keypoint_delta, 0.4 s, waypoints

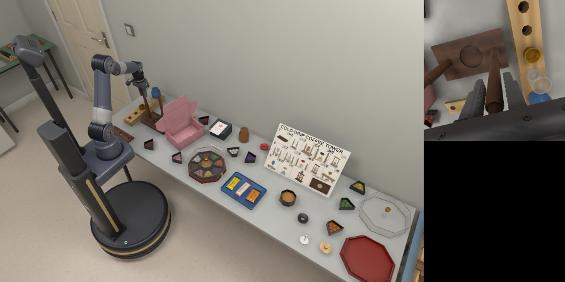R -521 1234 1606, 1 100 0, -83 0 56, 29. Base. Camera 1476, -3 73 68, 100 4 0

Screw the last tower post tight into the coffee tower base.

R500500500477501517524500483
